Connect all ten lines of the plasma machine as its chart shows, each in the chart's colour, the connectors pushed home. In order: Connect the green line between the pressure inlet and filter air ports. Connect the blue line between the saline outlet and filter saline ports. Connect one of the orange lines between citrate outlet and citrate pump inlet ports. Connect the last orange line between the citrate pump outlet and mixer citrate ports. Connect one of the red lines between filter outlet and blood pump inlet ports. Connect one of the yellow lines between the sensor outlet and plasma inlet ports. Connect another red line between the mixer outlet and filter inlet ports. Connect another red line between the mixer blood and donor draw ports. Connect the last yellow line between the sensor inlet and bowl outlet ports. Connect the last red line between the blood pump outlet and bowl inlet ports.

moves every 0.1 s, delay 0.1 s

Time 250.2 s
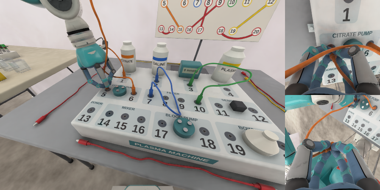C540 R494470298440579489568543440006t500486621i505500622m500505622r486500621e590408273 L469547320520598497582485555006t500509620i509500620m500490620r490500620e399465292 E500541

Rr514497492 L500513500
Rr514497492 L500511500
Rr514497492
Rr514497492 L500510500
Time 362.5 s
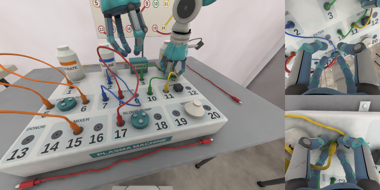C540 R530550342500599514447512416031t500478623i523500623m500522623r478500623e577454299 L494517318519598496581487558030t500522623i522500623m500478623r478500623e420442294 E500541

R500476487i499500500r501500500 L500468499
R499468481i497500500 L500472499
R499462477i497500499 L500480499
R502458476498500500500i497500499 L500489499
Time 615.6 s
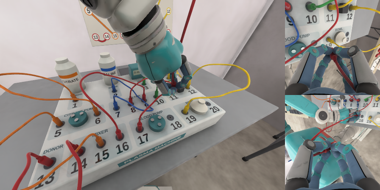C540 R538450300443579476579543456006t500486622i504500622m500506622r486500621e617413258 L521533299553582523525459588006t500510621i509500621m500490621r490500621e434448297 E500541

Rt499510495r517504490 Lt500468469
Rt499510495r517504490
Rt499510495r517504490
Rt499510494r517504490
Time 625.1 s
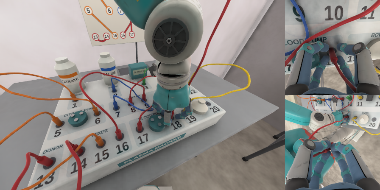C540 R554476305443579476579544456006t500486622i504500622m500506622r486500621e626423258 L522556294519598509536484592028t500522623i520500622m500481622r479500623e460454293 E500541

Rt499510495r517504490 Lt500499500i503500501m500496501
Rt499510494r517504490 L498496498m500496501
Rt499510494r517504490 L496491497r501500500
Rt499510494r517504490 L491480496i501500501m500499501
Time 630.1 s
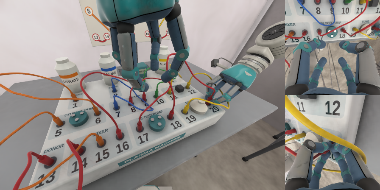C540 R560557310445581479580544459003t500489620i502500621m500506622r485500621e622462281 L504519287519598509536484592040t500527623i527500624m500473623r473500623e437423287 E500541

R499499498
hold
L500498499
hold
Rt500513492i477500481m500474480r524500485
Rt500508496i485500488m500482487r518500490
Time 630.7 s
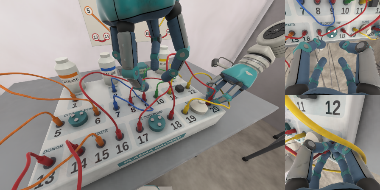C540 R560557309445581479580544459004t500489620i502500621m500506622r485500621e622461281 L505518287519598509536484592040t500527623i527500624m500473623r473500623e437423287 E500541

Rt500498501i504500498m500500497r504500498
Rt500491503i517500502m500513501r495500502
Rt500490503i519500503m500514501r493500502
Rt500490503
R500500499t500495501i511500502m500513503r495500501
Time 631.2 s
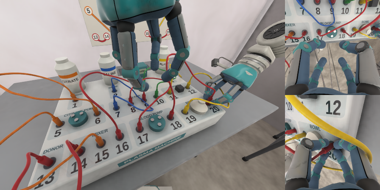C540 R559557309445581479580544459019t500480623i514500621m500513621r480500623e622461281 L505518287519598509536484592040t500527623i527500624m500473623r473500623e437423287 E500541

Rt500499500i510500502m500513503r499500500
Ri510500502m500513503 L499499500
R503498500i510500503m500514504 L494499499
R506492500t500501500i510500503m500514504 L487498499499500501500t500504500i504500500m500496500r496500500
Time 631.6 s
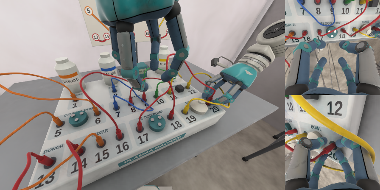C540 R559556309445581479580544459026t500477623i519500621m500517621r478500623e622461281 L504519287519598509536484592040t500527623i527500624m500473623r473500623e437423287 E500541

R511482502i508500503m500513504 L476497498499500502500t500512500i512500500m500488500r488500500
R514472504m500508502e507482491 L465497497499500503500t500514500i514500500m500486500r486500500
R519464506m500504501e509477487 L459496496498500504500i511500499
R523459507i499500500m500501500 L457496496498500504500
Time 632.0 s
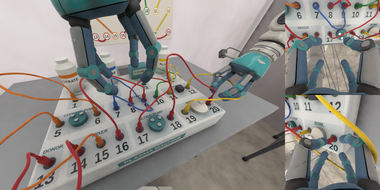C540 R564548311445581479580544459036t500478623i527500625m500528625r478500623e624456278 L492518286516598508537487592063t500539623i538500624m500463624r463500623e428421286 E500541

R525456508m500500499 L459497496498500503500r497500500
R527455508t500496500i503500499m500507500r496500500 L463497496499500503500
R524457508t500495500m500508500 L474497496499500503500e479496491
R513464508t500496500i501500499m500500499 L483498497
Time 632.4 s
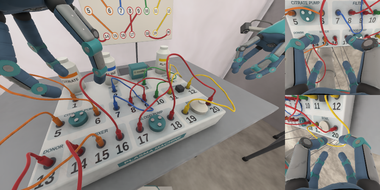C540 R574529315445581479580544459038t500476623i527500624m500528624r476500623e628447271 L474517284511599505537491592069t500541623i541500623m500459623r459500623e412420282 E500541

R504479511t500490500i507500499m500505499r490500500 L491499499
R499494514t500484500i514500500m500512500r484500500 L497499500500500501500
R497502512i513500500m500512500
R497503508
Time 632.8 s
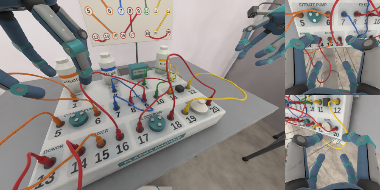C540 R576522320445581479580543459059t500463624i536500623m500536624r465500624e628444270 L471517284510599505538492592069t500541623i541500623m500459623r459500623e409419280 E500541

R498501503
L500499499
hold
hold
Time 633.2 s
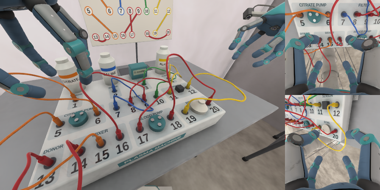C540 R575523322445581479580544459069t500458624i541500623m500541623r459500623e627445272 L471517284509599505538492592069t500541623i541500623m500459623r459500623e409419280 E500541

hold
R500499499
hold
hold
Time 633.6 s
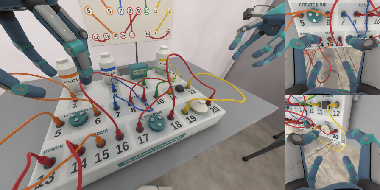C540 R575523322445581479580543459070t500458624i541500623m500541623r459500623e627445272 L471517284509599505538492592069t500541623i541500623m500459623r459500623e409419280 E500541

hold
hold
hold
hold
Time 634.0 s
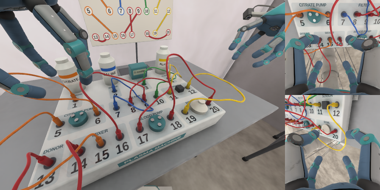C540 R575523322445581479580543459070t500458624i541500623m500541623r459500623e627445272 L471517284509599505538492592069t500541623i541500623m500459623r459500623e409419280 E500541

hold
hold
hold
hold
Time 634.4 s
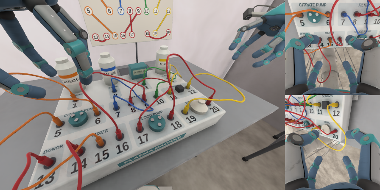C540 R575523322445581479580543459070t500458624i541500623m500541623r459500623e627445272 L471517284509599505538492592069t500541623i541500623m500459623r459500623e409419280 E500541

done
